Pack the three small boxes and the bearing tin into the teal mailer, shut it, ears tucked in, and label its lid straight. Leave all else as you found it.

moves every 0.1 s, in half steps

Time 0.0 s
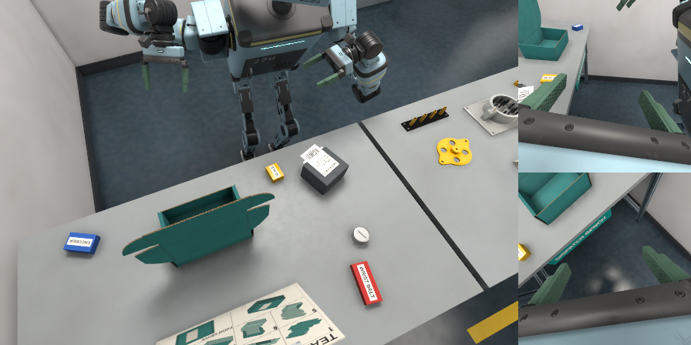C560 R428667419493583444401500512110e375653492 L546675446411532468470511595110e620728484

hold
R500494500e500490507 L500494500e509490504
R499482502e503468517 L500482500e525470510
R499466502e502450521 L499466502498500499500e534448514
R502454501498500499500e503444517 L501452503e534436511
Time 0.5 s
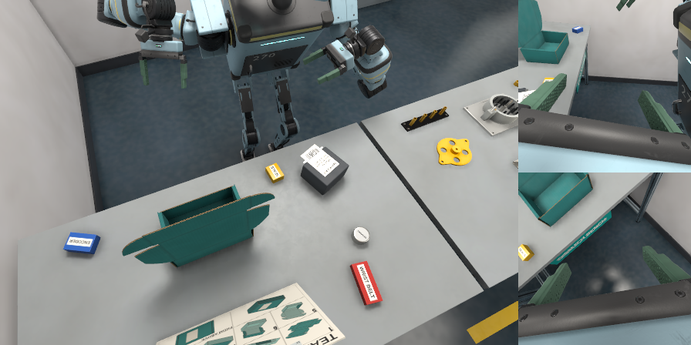C560 R428662420493582444401500511110e375647494 L546670446411532468470512595110e625721485

R500444500e503444509 L502444501e530430506
R500450500e501450506 L500452500e520440509
R500458500e499452504 L500458500e515446513
R500458500e499454504 L500458500e514446515
R500458500e499452504 L500458500e513446516
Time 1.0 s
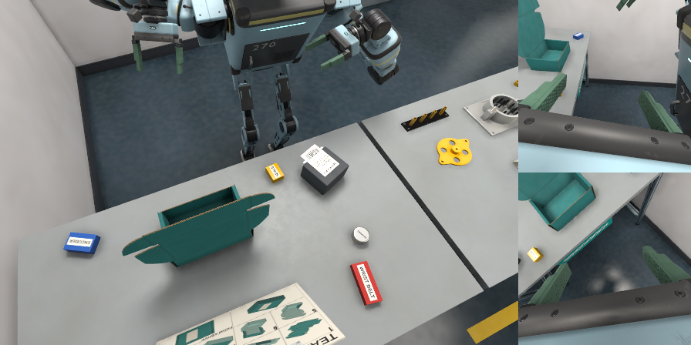C560 R428649420494582443401500512110e376632496 L546657446411532468470512595110e631704487

R500464500e498452503 L501464498e514448522
R501474498e497452505 L501472498e513452531
R501490498502500501500e499466504 Le512470528
R501500498e502484501 L501500498502500501500
L501502498
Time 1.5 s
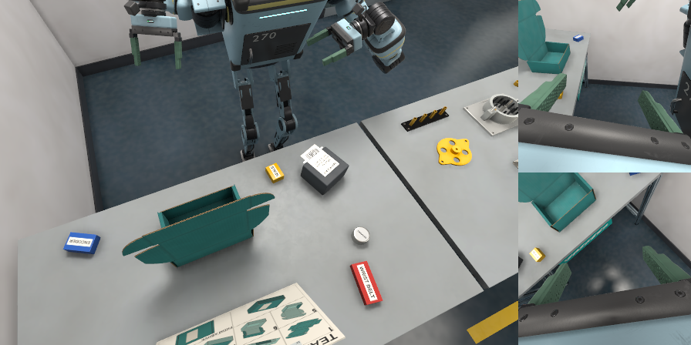C560 R428644419493583444401500512110e375622497 L546652446411532469470510595110e634694493

hold
hold
R491512484500496500471 L512504489502492497476
R486528464503492499500 L527512475507480493500
R485548444504490501500 L546518458515468489500
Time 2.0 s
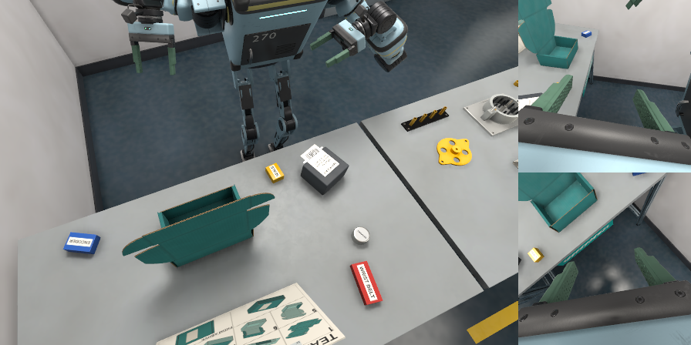C560 R426648414496583445400500508081e375624496 L550654442416537461461508592087e635693494

R488564429504486501500 L561524447517460485500
R508576425506482499500 L571530442521456483500
R532580429506480502500 L575530440522452481500
R560578441506480502500 L578530440522450481500
R583570457504482501500 L577532444521450483500
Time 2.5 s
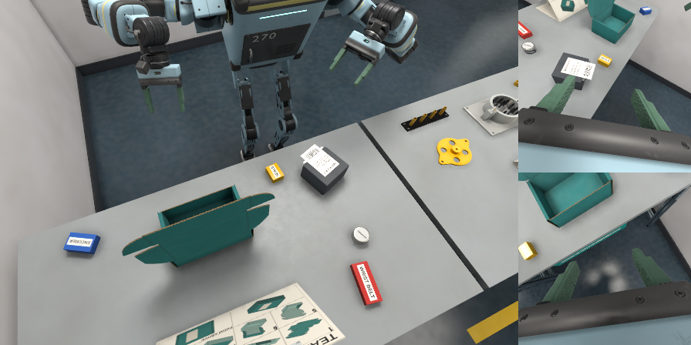C560 R435669396504587450400499490081e375634476 L570662425446558439426501567086e642684495

R599560473504484501500 L578534450523450484500
R606554480504484501500e553614381 L580534458525450485500
R608552484504486501500e568602391 L580536465525450488500
R608552484503486502500e576586404 L580540472527450489500
R608554484503486502500 L581544481529450493500
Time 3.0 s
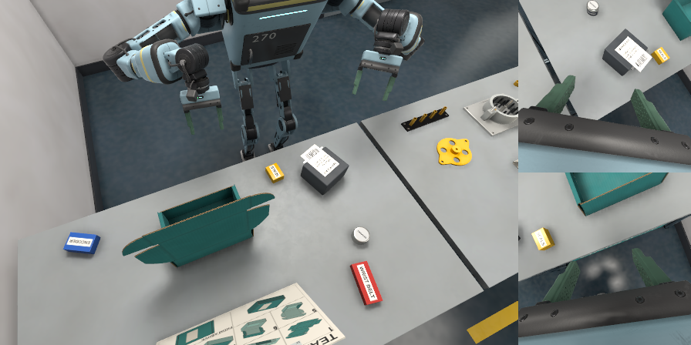C560 R464684390510589455403499476081e390662446 L592672415484578439403500525086e644678492

R607550486504486501500 L580544487527450496500
R607552486504484501500 L578546496527450499500e509482501
R605552485504484501500 L575546503527452499500e514472507
R607552486504486501500 L571544505526454501500e518468510
R605550485502486501500 L561540506523460501500e518466510
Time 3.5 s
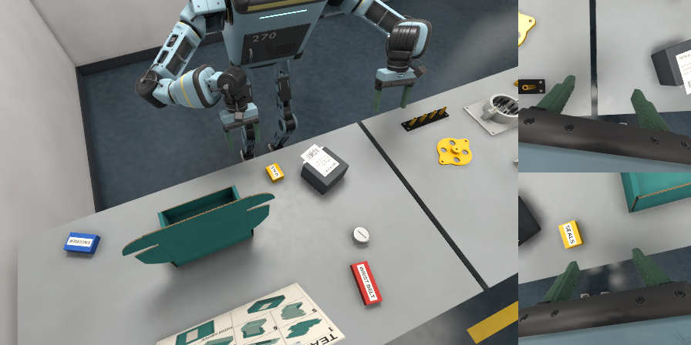C560 R493698386515591461407500463081e414676429 L613685415508591460402499479086e647672493

R598550488502486501500 L547532506518470502500e514470507
R588542488503488499500 L531516504511480502500
R567534490503492499500 L515508503506490499500
R543522493503494499500
R519510496 L498500499500500500500
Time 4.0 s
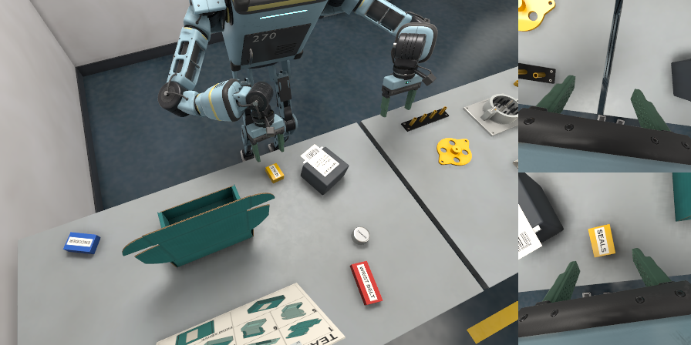C560 R512708383517592465411500455081e432682424 L619689415512594468406501466086e648668494

R506502499
hold
hold
R504520491
R510538482
R512546482
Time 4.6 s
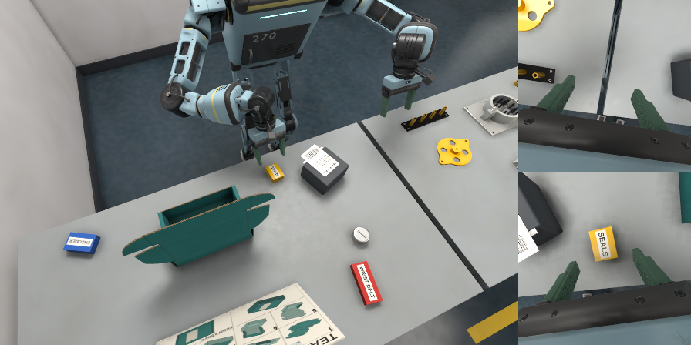C560 R513712382518592465411500455081e434684424 L619689415512594468406500466086e648668494

R512542482
R510542482
R507540486
R507536486
R506530487
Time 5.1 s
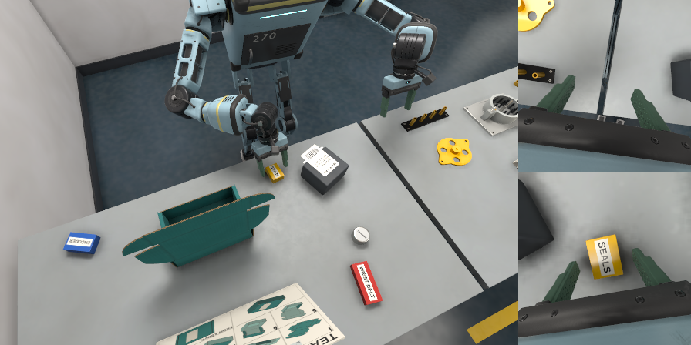C560 R516723377518592465411500455081e436687425 L619689415512594468406500466086e648668494

R503520492
hold
hold
R499500502500500500460
R499500502500500500460
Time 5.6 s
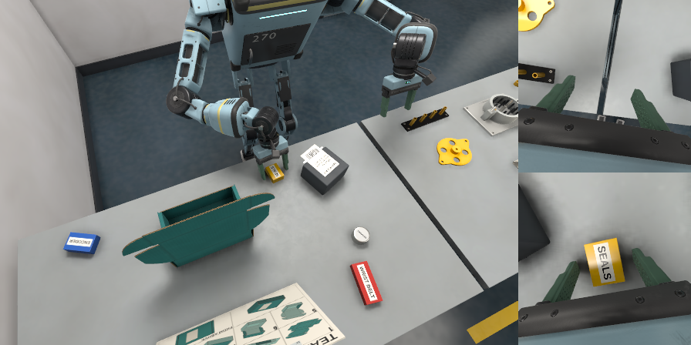C560 R516726376518592465411500455077e437688425 L619688415512594468406500466086e648668494

R500500500500500500460
R500500500500500500469
hold
hold
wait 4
R500496500
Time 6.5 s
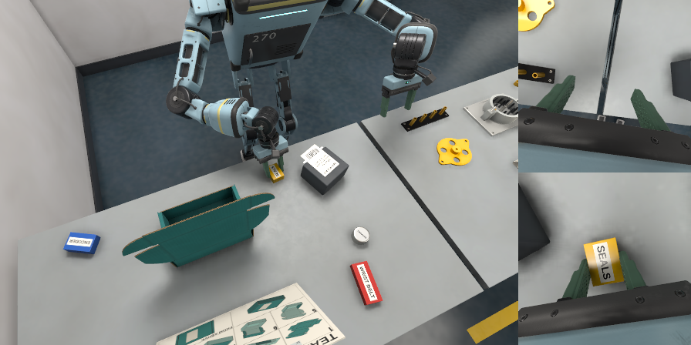C560 R516726376518592465411500455043e437688425 L619689415512594468406500466086e648668494

R500480500
R498460499
R496444502
R492436512500502500500
R480434525
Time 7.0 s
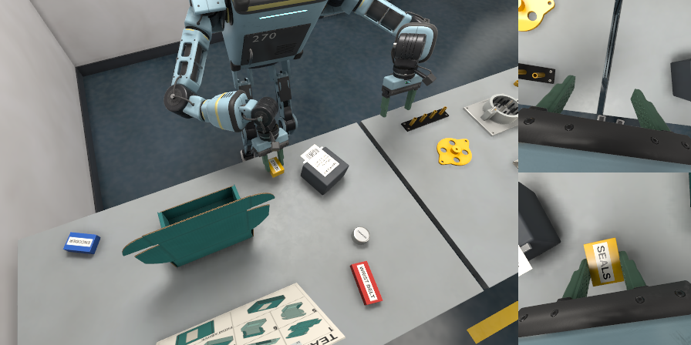C560 R515714377518592465410500456043e436684423 L619689415512594468406500466086e648668494

R468432539500502500500
R460430550
R457430555502504501500
R455434554e458458498
R459442549502502501500e455444495
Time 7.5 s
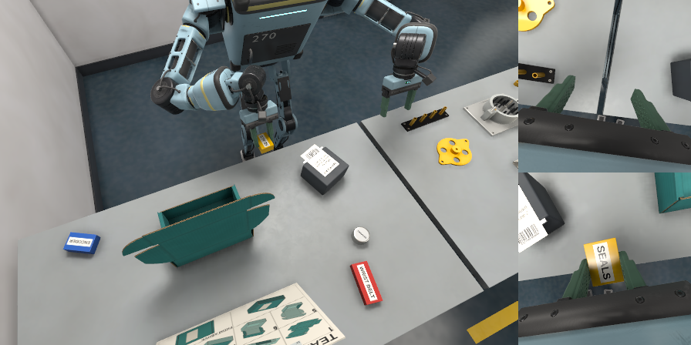C560 R505696391517592464409500458043e426676423 L619689415512594468406500466086e648668494

R468454539e462446496
R480470525502502501500e475458497
R491484513e486474500
hold
hold
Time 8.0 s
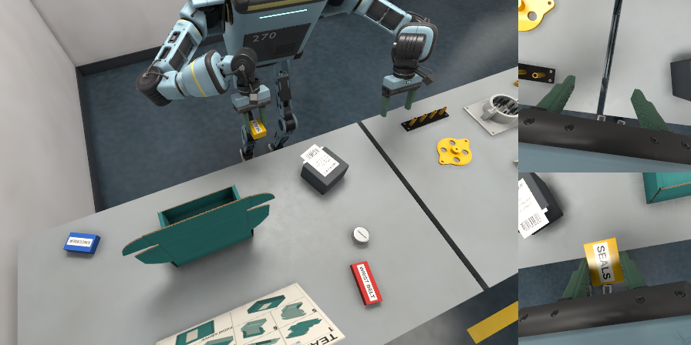C560 R500688397516592464409500459043e420667423 L619688415512594468406500466086e648668494

hold
hold
B502498499
B506494498
B510489497
B514485496
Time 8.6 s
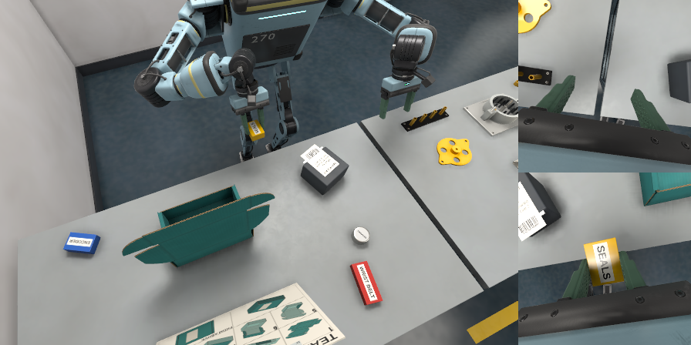C560 R498688394516592464409500459043e418667420 L617688412512594468406500467086e646668490

B518481494
B521477493
B524473492
B527470491
B530468490
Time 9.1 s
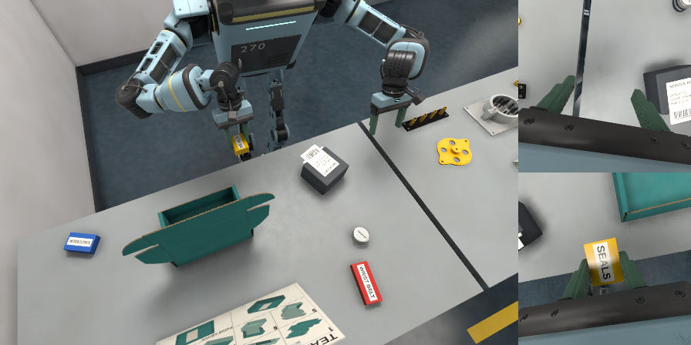C560 R484688379515592464408500462043e405667407 L604688394511594468405500469086e636668471

B531467490
B533465489
B534463489
R498500499 B534462489
B534462489
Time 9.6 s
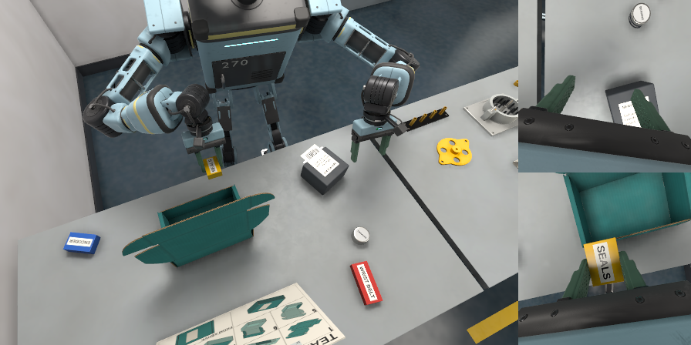C560 R464688357513592463406500466043e386667389 L584689367509594467404500473086e619668443

B534463488
B533465489
B531466490
B530468490
B527471491
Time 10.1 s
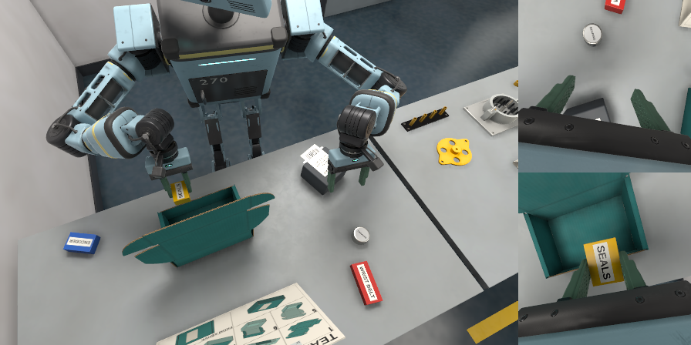C560 R443688337512592463405500470043e367667372 L563689341508594467403500477086e602668416

B525473492
B522476493
B518481494
B514485495
B510489496
